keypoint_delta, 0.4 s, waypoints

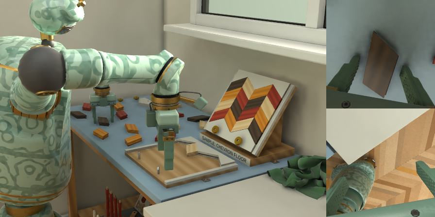R 5 412 985, 0 100 0, 14 0 -99, 110. L -266 614 1866, 0 100 1, 98 -1 22, 66. Base. Camera 628, 0 29 96, 100 0 0

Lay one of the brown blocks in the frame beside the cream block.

R501500500 L500500500465500492535500508 B500500499
